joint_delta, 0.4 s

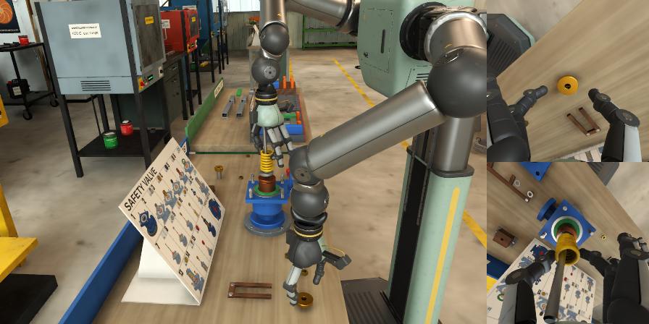R joints 112 -4 -117 96 -60 19 65, 454 75 1024, 0 0 -100, -58 81 0, 33, tips 0 -27 145, 23 83 143, 0 24 146, -23 78 145. L joints 84 68 -121 102 -54 -9 -18, 416 420 831, 0 0 -100, 76 65 0, 66, tips 0 43 145, 23 -103 129, 0 -40 146, -23 -103 129. Torso joints 827. Base. Camera 586 1059 1434, -6 -91 -40, -100 8 -4

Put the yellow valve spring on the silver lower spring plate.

R497501499500502499499567t500460503i500493503m500538503r500497501 L501501500501499500500499t500500500i500501500m500500500r500500501 B500500500
